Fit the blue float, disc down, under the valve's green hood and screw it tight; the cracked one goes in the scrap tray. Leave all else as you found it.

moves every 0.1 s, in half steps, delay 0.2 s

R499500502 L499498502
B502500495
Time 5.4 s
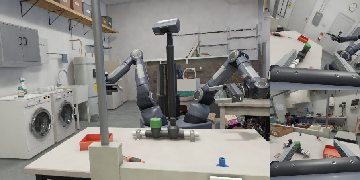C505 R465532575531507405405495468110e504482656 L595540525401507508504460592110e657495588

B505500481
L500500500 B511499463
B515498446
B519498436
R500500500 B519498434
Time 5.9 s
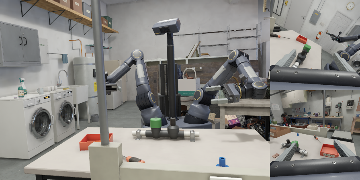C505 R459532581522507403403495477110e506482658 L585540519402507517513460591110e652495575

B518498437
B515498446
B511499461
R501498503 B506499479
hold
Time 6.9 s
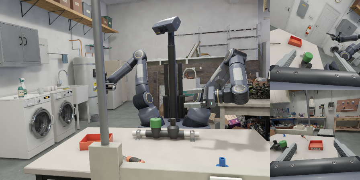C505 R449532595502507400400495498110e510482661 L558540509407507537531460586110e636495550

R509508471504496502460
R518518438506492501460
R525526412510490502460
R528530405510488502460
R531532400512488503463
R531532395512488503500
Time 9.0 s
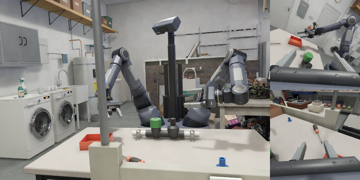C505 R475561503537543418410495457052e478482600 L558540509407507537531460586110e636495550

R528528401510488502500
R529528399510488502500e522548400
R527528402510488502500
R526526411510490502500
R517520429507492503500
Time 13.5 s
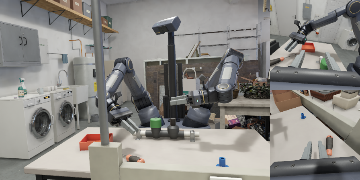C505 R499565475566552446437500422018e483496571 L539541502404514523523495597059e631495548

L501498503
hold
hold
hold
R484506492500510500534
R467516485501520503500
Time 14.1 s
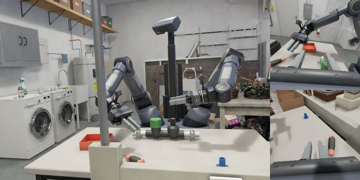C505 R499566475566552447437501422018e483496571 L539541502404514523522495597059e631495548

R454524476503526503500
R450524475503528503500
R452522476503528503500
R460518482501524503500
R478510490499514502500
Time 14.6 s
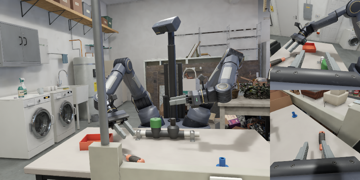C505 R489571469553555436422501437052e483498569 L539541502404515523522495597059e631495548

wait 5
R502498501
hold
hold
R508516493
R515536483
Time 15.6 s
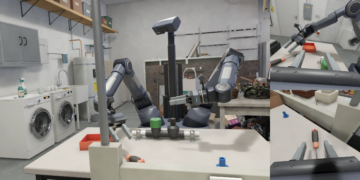C505 R486573468549555432419500442052e483498569 L539541502404514523522495597059e631495548

R519550478502500501500
R519550478
R515544481
R512540483
R509534489
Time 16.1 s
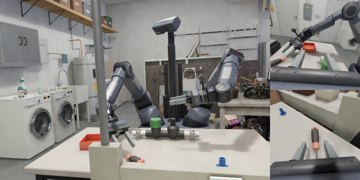C505 R490583463548556433419500442052e483505562 L539541502404515523522495597059e631495548

R508528493
R504516495
hold
hold
R501498503500500500466
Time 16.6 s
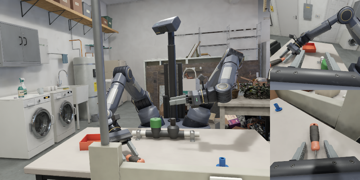C505 R492590460548556433419500442052e482509559 L539541502404515523522495597059e631495548

hold
R501498503
hold
hold
hold
hold
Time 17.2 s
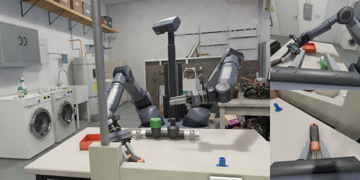C505 R492590460548556433419500442026e482509559 L539541502404514523522495597059e631495548

hold
R501470503 L489500499493498501500
R502442505498498499500 L480500495488498501500
R509420519498490499500e515462525 L483500499
R517418541498482499500 L494500499
R531422563497472497500
R537432578498464495500
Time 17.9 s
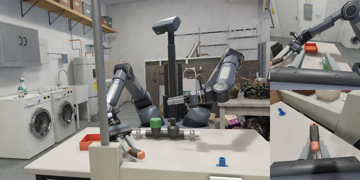C505 R493579462551555435421500438026e485502564 L536542501403515521521500598059e630495547

R540440586498460495500
R539440588498460495500
R541438589496460494500
R539440588496460494500
R540438591495458496500
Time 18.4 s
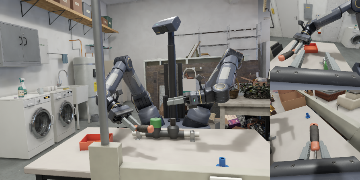C505 R502562482571552452444501417026e482492576 L536542501403515521521500598059e630495547

R538440590497458497500
R534446579498462495500
R528456564498470495500
R516474538499482497500
R508488517
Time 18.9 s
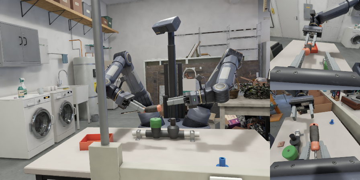C505 R510548503585548477474500403026e482487585 L536542501403515521521500598059e630495547

hold
hold
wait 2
L500498504
L500496504
hold
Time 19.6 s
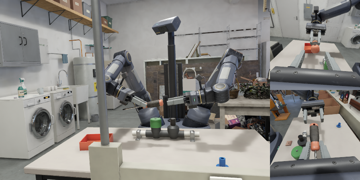C505 R512546506586547482479500402026e482486586 L536542501403515521521500598059e630495547

L501498503
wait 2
L480500506
L460502510
L448504513
L452504513
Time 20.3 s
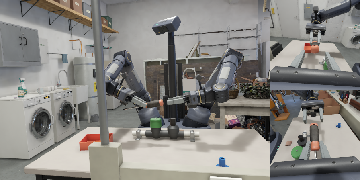C505 R512546506586547482479500402026e482486586 L533542502403515521521500598059e628495546

L457504513
L459504512
L460506510
L463504509500498500465
L478502505
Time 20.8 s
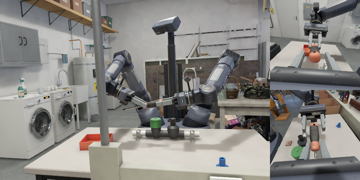C505 R512546506586547482479500402026e482486586 L522543505403515521521500598059e623497543

hold
hold
hold
hold
hold
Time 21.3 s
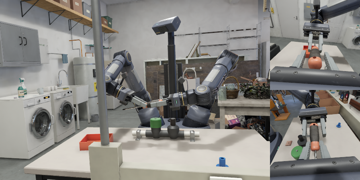C505 R512546506586547482479500402026e482486586 L517544505403515520520500598039e622497543

hold
hold
R501500503500500500526
hold
hold
L501498503
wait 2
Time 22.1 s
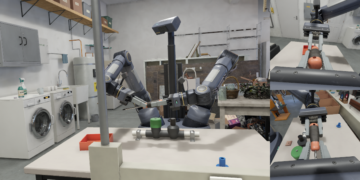C505 R512546506586547482479500402040e482486586 L518544505403515520520500598032e622497543

R497486503
R491464505
R480440506
R467426509
R460426510e501494512
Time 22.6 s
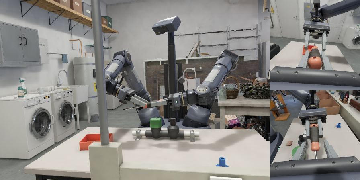C505 R511542507586547482479500402052e482485588 L518544505403515520520500598032e622497543

R465438510
R474456508
R487480505
hold
hold
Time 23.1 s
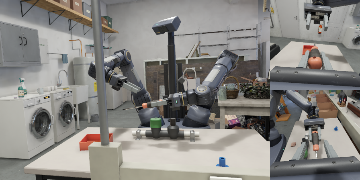C505 R502527509586547482479500402052e481484591 L518544505403515520520500598032e622497543

hold
hold
L500492509495502487500
L501486518492502474500
L503480523489500466500
R501500507500502500525 L503482523491500463500
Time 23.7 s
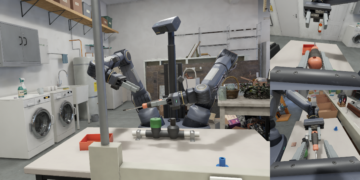C505 R502527508586547482479500402052e481484591 L518543507405524521522500598032e621493546

R496510527499508502500 L503480521491502463500
R490524550501516503500 L503478523489502462500
R485534575501524503500 L504478524489502462500
R487542586502530505500 L504478524489502462500
R490546594502532505500 L505480522492502461500
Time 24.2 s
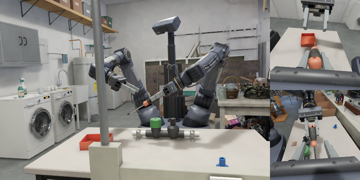C505 R500531517584548473470500405069e481480602 L518538512419555518523502597032e616484559

R492546595502530505500 L507478523491502463500
R494546594503530503500 L508478521491502463500
R499546594503530503500 L508478521489502462500
R502540582503524503500 L507478523489502462500
R503532565503518503500 L507478523491502463500
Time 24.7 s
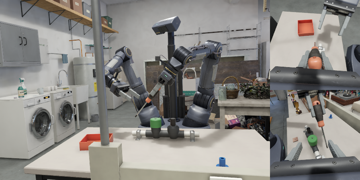C505 R498543540571551452444500417077e483478633 L520533517443581513525502597032e608480565

R503518537503510503500 L508476521491502463500
R502506514 L509476519491502463500
L508474521489502462500
L510474522489502462500
L510474522491502463500
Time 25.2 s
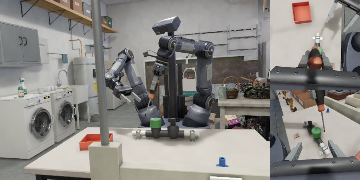C505 R498548549566553447437500422077e485479645 L521527522473596506527501596032e597480568

L511478520492502465500
L508494517493502472500
L507508510496500485500
L505510504499500493500
hold
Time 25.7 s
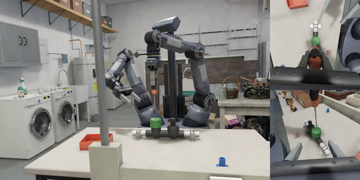C505 R498548549566553447438500422077e485479644 L523524527499600500529500596032e587481571

hold
hold
L500508504
L497518505
L498520504
L501516503
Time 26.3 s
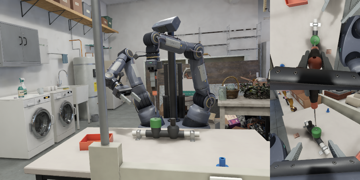C505 R498548549566553447438500422077e485479644 L523526527500600500529500596032e586481571

L503514503
L503512503
hold
hold
hold
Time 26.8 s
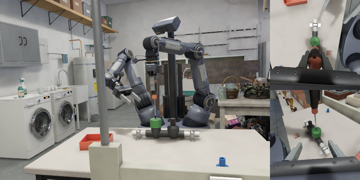C505 R498548549566553447438500422077e485479644 L522530527500600499529500596032e587481571

L502502501502488501500
L502504501499474502500
L502504501499454502500
L502504501500436500500
L500504500500426500500
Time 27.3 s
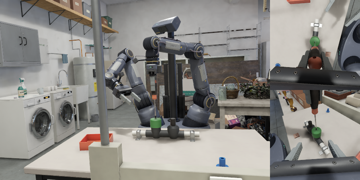C505 R498548549566553447438500422077e485479644 L522530527500600499513501599032e586481572

L502504501500430500500
L501504503500454500500
hold
hold
hold
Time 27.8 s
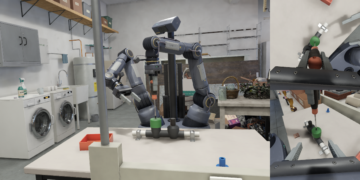C505 R498548549566553447438500422077e485479644 L522530527500600499467501595032e584481574

L502498501502506501500
L502492501502522501500
L504490502502558501500
L505492504499594502500
L505496504499614502500
L504498506500620500500
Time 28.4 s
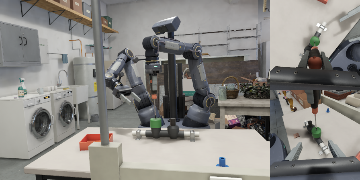C505 R498548549566553447438500422077e485479644 L522529527500600500493500600032e586481572

L505498504500620500500
L505498504500620500500
L505498503500620500500
L505498503500620500500
L505498503500618500500
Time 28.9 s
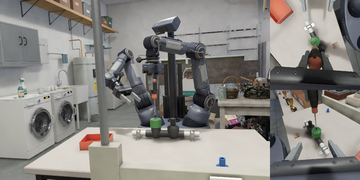C505 R498548549566553447438500422077e485479645 L523529527500600500583500556032e589482568

L505498503500620500500
L506498501500618500500
L504498500500620500500
L504498500500618500500
L504498500500620500500e510512474
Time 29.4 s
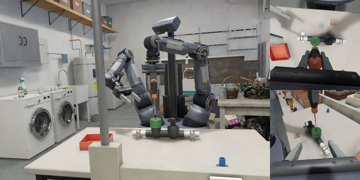C505 R498548549566553447438500422077e485479645 L523529527500600500590500456032e592483563

L504498500500620500500
L503500497500616500500
L503500499500618500500
L501498498500620500500
L501498498500622500500
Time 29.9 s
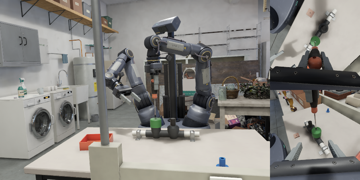C505 R498548549566553447438500422077e485479645 L524529527501600501508501400032e594486557

L500498500500618500500
L500498500500618500500
L500498500499610502500
L500506500499582502500
L502512501
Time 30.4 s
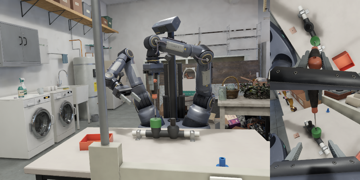C505 R498548549566553447438500422077e485479645 L523529526501600500418501443032e594489553

L504508502500470500500
L505504504502416501500
L505504504502386501500
L504504506500380500500
L502504505503376499500e496494514
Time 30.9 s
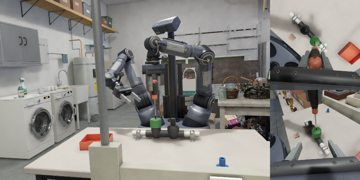C505 R498548549566553447438500422077e485479644 L524530526500600500423500436032e595487554

L502504505503378499500
L502504505502378501500
L501504507500380500500
L501504507502378501500
L499504506502378501500
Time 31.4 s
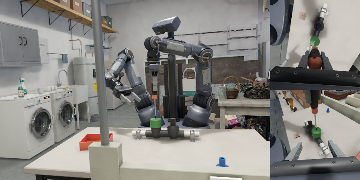C505 R498548549566553447438500422077e485479644 L524530527500600500518500402032e594485559

L499504506502378501500
L497504505502378501500
L497504505502378501500
L498504504501378503500
L497504503499378502500
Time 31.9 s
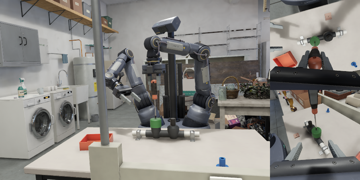C505 R498548549566553447438500422077e485480644 L523530527500600500594500466032e591483564

L497504503501378503500
L497504501502380501500
L498504499501380503500
L498504499499380502500
L498504499500378500500
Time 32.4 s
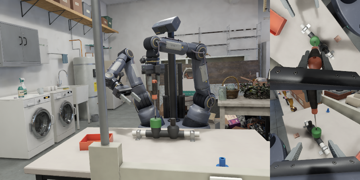C505 R498548549566553447438500422077e485480644 L523530527500600500577500564032e588481569

L498504499500378500500
L501504498499384502500e491498511
L502504501499424502500
L502504501499468502500
hold
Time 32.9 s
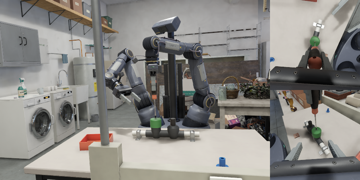C505 R498548549566553447438500422077e485480645 L522530527500600500487500599032e585481573

hold
L502496501500506500500
L502490501500520500500
L503490503500556500500
L505494504499594502500
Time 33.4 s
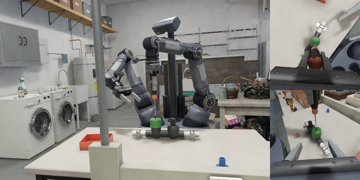C505 R498548549566553447438500422077e485480645 L522530527500600499484501599032e585481572

L504498506500614500500
L505498504500618500500
L505498504502620501500
L505498503502620501500
L505498503500620500500
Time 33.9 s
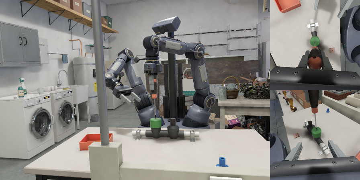C505 R498548549566553447438500422077e485480645 L522529527500600499564501577032e588481569

L505498504500620500500
L505498503500620500500
L506498501500620500500
L506498501500620500500
L506498501500618500500
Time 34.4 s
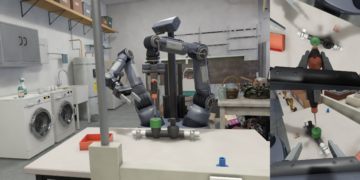C505 R498548549566553447438500422077e485480645 L523529527500600501598500482032e591483564

L504498500500620500500
L503498499500616500500
L503500497500620500500
L503500497500620500500
L501498498499620502500
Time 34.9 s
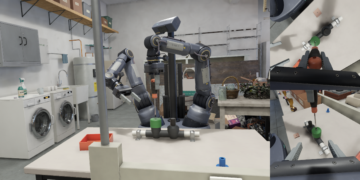C505 R498548549566553447438500422077e485480645 L524529527500600501535501406032e593485559

L501498498499616502500e505514474
L500498500500618500500
L501498498500622500500
L500498500500618500500
L500500500500612500500
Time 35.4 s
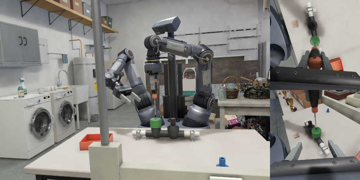C505 R498548549566553447438500422077e485480645 L523529526501600500436501423032e594488554

L499506502500580500500
L501508503
L503506503499470502500
L505502503500416500500
L505502504502388501500
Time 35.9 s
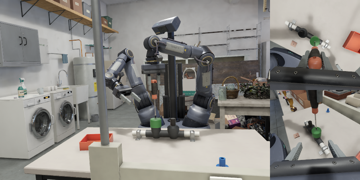C505 R498548549566553447438500422077e485480645 L523530526501600500402500478032e595490552

L505502504502380501500
L504502506500380500500
L502502505503380499500
L502502505503380499500
L502502505502382501500
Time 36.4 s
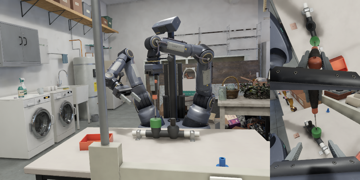C505 R498548549566553447438500422077e485480645 L524530526500600500464500407032e594486557

L501502507500378500500e498492514
L501502507500380500500
L499502506502378501500
L499502506502378501500
L497502505502380501500
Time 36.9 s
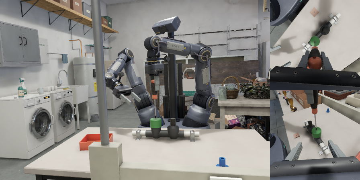C505 R498548549566553447438500422077e485479644 L524530527500600500563500422032e593484562

L497502505502380501500
L498502504502380501500
L498502504501380503500
L497502503499382502500
L497502501500378500500
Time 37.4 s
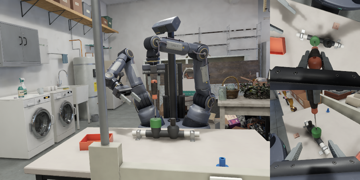C505 R498548549566553447438500422077e485479644 L523530527500600500599500515032e590482567

L497502501500378500500
L498502499499380502500
L500502500499378502500
L501502498499386502500
L500502500500428500500
